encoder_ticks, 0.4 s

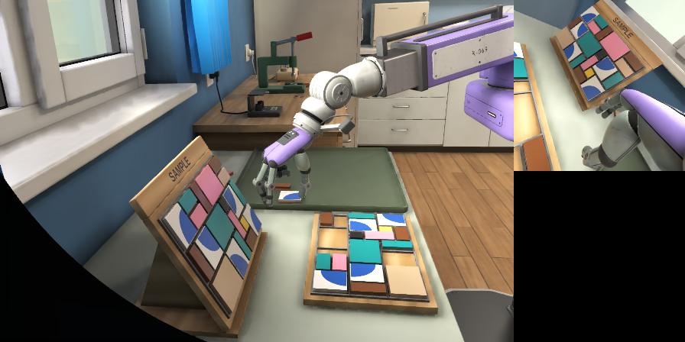R joints -28 81 67 -2 -44 2, 621 320 846, 1 -1 -100, 89 45 0, 61, tips 16 9 122, 24 85 123, 7 86 123, -8 31 78, -18 32 70. Torso joints 630. Base. Camera 591 1180 1205, 9 -94 -33, -100 -8 -4
1725,2973,67,2023,1545,2071,61,16,9,122,24,85,123,7,86,123,-8,31,78,-18,32,70,630,0,0,2048

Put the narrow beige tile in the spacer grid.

1833,2974,159,2254,1506,1696,62,16,10,122,24,86,123,7,86,123,-8,31,78,-18,32,70,630,0,0,2048
